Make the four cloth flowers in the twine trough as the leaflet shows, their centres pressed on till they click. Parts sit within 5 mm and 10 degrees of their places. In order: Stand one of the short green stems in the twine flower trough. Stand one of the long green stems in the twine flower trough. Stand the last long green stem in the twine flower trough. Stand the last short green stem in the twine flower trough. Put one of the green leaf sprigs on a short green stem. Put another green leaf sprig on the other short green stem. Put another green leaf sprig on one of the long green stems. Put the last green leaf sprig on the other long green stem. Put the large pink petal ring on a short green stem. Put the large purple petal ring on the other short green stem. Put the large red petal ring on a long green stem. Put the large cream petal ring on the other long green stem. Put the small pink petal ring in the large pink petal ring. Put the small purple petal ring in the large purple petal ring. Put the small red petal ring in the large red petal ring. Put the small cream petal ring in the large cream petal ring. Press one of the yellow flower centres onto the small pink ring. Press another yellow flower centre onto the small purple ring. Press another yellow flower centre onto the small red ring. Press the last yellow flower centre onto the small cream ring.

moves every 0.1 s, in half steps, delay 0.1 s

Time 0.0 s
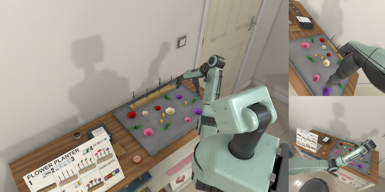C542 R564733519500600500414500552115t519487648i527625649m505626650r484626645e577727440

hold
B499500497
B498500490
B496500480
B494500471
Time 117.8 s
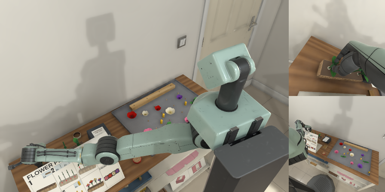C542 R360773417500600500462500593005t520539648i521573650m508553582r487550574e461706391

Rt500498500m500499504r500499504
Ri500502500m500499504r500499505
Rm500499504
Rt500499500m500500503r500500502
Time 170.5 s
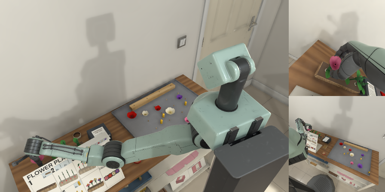C542 R359765418500600500442500581052t520520649i531591650m508590649r487549578e466718393

R504516497
R504518497
R502516496
R501512498
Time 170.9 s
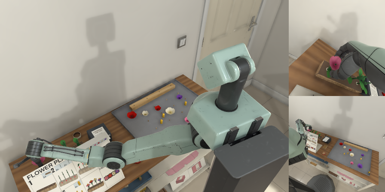C542 R360768417500600500442500581051t520520649i531590650m508590649r487549578e467719393

hold
hold
R500500500
hold
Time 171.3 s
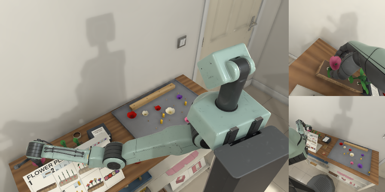C542 R360770417500600500442500581051t520520649i531590650m508590649r487549578e467720393

hold
Ri500499500
Rt500499500i500501500
Rm500501500
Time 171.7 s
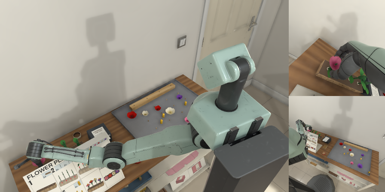C542 R359770417500600500442500581051t520520649i531590650m508590649r487549578e467720393

Rt500498500i500502500m500502500
hold
Rt500496500i500504500m500504500
Rt500494500i500507500m500507500r500500501
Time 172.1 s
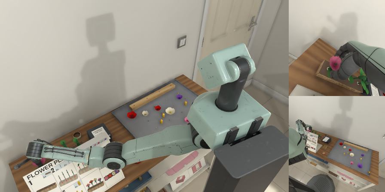C542 R359770417500600500442500581054t520518649i531592650m508591649r487549578e467720393

Rt500491500i500510500m500510500
Ri500508500m500509500
hold
hold
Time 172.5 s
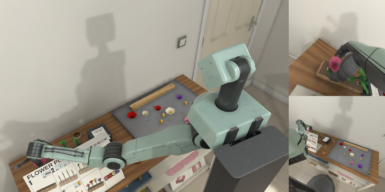C542 R359770417500600500442500581074t520509649i531603650m508603649r487549579e467720393

hold
hold
hold
hold
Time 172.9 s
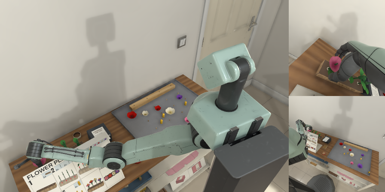C542 R359770417500600500442500581075t520509649i531603650m508603649r487549579e467720393

hold
hold
hold
hold
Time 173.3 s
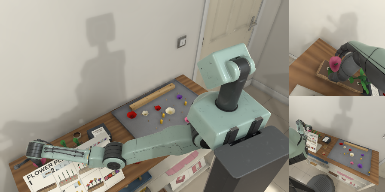C542 R359770417500600500442500581075t520509649i531603650m508603649r487549579e467720393

R502488501t500499500i500502500m500501501
R502472501
R504448505t500499500m500501500
R512432511500502500500
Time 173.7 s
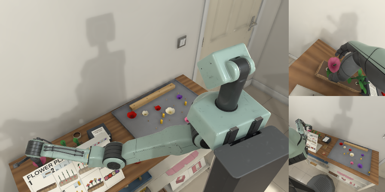C542 R360764418500600500442500581078t520508649i531605650m508605650r487549579e467719393

R532442524
R551462539498504499500
R563474548498506499500
R574482556501506498500
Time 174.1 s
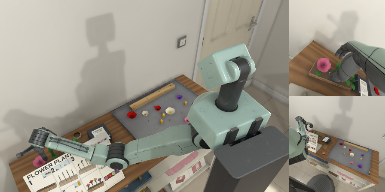C542 R368754424499600499444500583078t520508649i531605650m508605650r487549579e469724395

R587492566501508498500
R598498572499510497500
R603504574499510497500
R605508575499512497500
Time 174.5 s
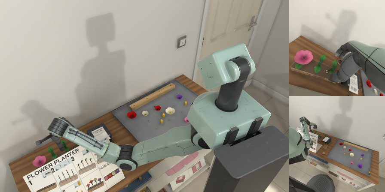C542 R387752438498600500449500586078t520508649i531605650m508605650r487549579e479737402

R606510574500514496500
R605512571500514496500
R608514570499514497500
R608514570501516498500
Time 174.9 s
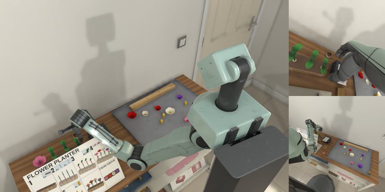C542 R413754456499600499459500591078t520508649i531605650m508605650r487549579e495751410

R609512568501516498500
R610514565499516497500
R613514564499518497500
R611514563499518497500
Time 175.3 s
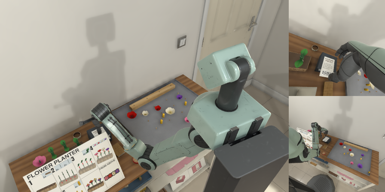C542 R434757468498600499469500595078t520508649i531605650m508605650r487549579e505757414

R612516561500518496500
R613516560502518496500
R614516558501518498500
R616516554501518498500
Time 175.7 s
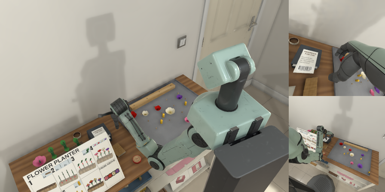C542 R462760483499600500483500599078t520508649i531605650m508605650r487549579e521764418

R617518553499518497500
R615518552499518497500
R615518552501518498500
R616520550501518498500
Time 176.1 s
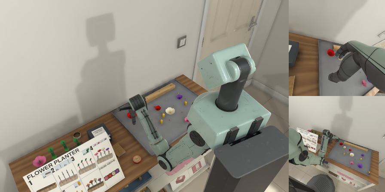C542 R487764494499600499497501600078t520508649i531605650m508605650r487549579e533767419

R617520548501518498500
R617520545501518498500
R617522544501518498500
R618520542501516498500
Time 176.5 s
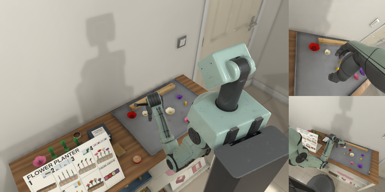C542 R510768503499600499508501600078t520508649i531605650m508605650r487549579e541769418

R618522542501516498500
R618524542501516498500
R617524541501514498500
R618524539501514498500
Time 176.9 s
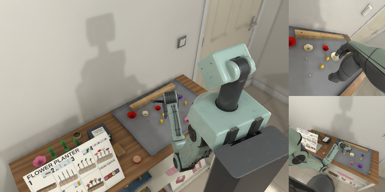C542 R536773512499600499520501598078t520508649i531605650m508605650r487549579e550770418

R618524539501514498500
R618522542502512496500
R618524542502512496500
R617524541503510499500
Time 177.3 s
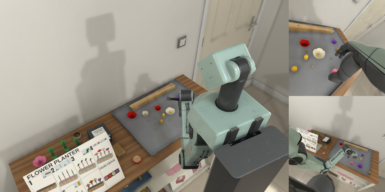C542 R562778521499600499529501596078t520508649i531605650m508605650r487549579e557770421

R615522540503508499500
R602518538501508498500
R585516533
R557510524502504496500
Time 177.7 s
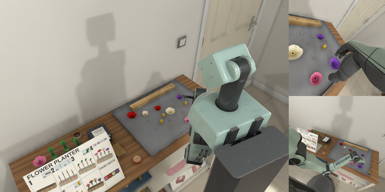C542 R586783529499600499535502594078t520508649i531605650m508605650r487549579e564768426

R535506515
R516502509
hold
hold
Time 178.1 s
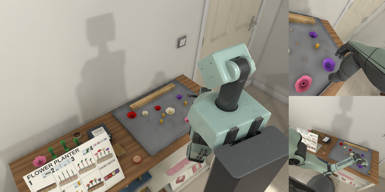C542 R593784532500600499536501593078t520508649i531605650m508605650r487549579e567766429

hold
R500500500
hold
R500504500
R497512505
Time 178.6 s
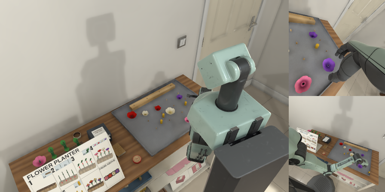C542 R593784532500600500536500593078t520508649i531605650m508605650r487549579e567766429

R495522509
R494538515
R494548515502500501500
R495548509
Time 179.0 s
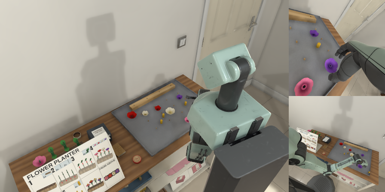C542 R592791535500600499536501593078t520508649i531605650m508605650r487549579e567767428

R498540504
R500530500
R501520498
R500508500500500500500
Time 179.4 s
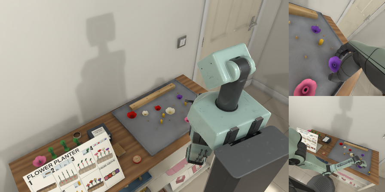C542 R592799535500600500536500593078t520508649i531605650m508605650r487549579e566768426

hold
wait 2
Rt500503500i500498500m500497500
Rt500506500i500494500m500494500
Rt500509500i500491500m500491500
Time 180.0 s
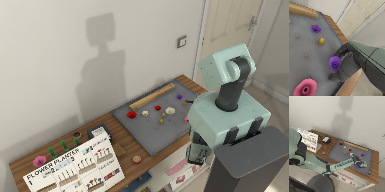C542 R592799536500600500536500593075t520509649i531604650m508603650r487549579e566768426

Rt500511500i500490500m500490500
Rt500504500i500495500m500495500
Rt500503500i500496500m500496500
Rt500499500i500499500m500499500
